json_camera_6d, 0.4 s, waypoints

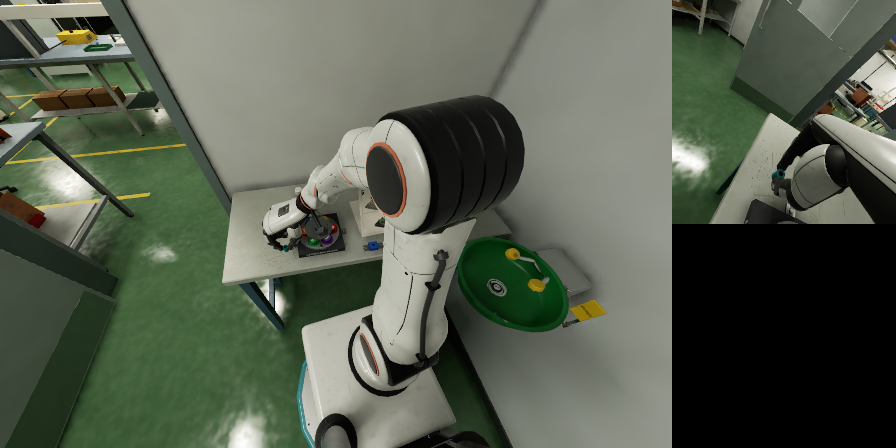R -174 76 766, -7 61 79, -99 4 -11, 1, tips 21 49 176, 23 82 178, 9 63 90, -14 59 81, -31 59 73. Base. Head -16 52. Camera 717, 0 -61 -79
{"arm": {"position": [-0.174, 0.076, 0.766], "rotation": [0.100, 0.790, -0.604, -0.993, 0.040, -0.113], "gripper": 0.001, "thumb": [0.021, 0.049, 0.176], "index": [0.023, 0.082, 0.178], "middle": [0.009, 0.063, 0.090], "ring": [-0.014, 0.059, 0.081], "little": [-0.031, 0.059, 0.073]}, "base": [0.000, 0.000, 0.000], "head": [-0.287, 0.915]}

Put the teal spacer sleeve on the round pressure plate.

{"arm": {"position": [-0.112, 0.007, 0.760], "rotation": [-0.048, 0.794, -0.606, -0.997, -0.074, -0.018], "gripper": 0.000, "thumb": [0.023, 0.067, 0.171], "index": [0.026, 0.066, 0.172], "middle": [0.009, 0.064, 0.089], "ring": [-0.015, 0.060, 0.080], "little": [-0.031, 0.060, 0.072]}, "base": [0.000, 0.000, 0.001], "head": [-0.284, 0.915]}
